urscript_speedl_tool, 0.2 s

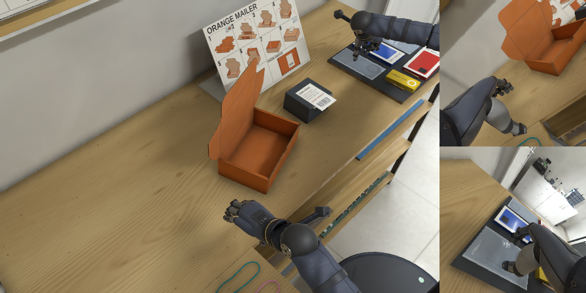R 531 948 1261, 0 100 2, 73 -2 68, 45, tips 15 17 125, 24 76 126, 6 76 126, -10 40 66, -22 39 60. L 72 890 497, -15 97 20, 60 25 -76, 84, tips 15 3 124, 21 -96 125, 4 -96 125, -13 -97 122, -28 -96 107. Base. Camera 1855, 0 76 65, 100 0 0

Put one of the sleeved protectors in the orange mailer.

speedl(in_tool([0.022, -0.003, 0.041, 0.02, 0.06, 0.00]), a=5) # right
rq_move(13) # right
set_thumb([0.000, -0.071, -0.002]) # right
set_index([0.000, 0.083, -0.004]) # right
set_middle([0.000, 0.096, -0.002]) # right
set_ring([0.000, 0.000, 0.000]) # right
set_little([0.000, 0.000, 0.000]) # right
speedl(in_tool([0.000, 0.000, 0.000, 0.00, 0.00, 0.00]), a=5) # left
rq_move(31) # left
set_thumb([0.000, 0.000, 0.000]) # left
set_index([0.000, 0.000, 0.000]) # left
set_middle([0.000, 0.000, 0.000]) # left
set_ring([0.000, 0.000, 0.000]) # left
set_little([0.000, 0.000, 0.000]) # left
set_base([0.000, 0.000, 0.00])
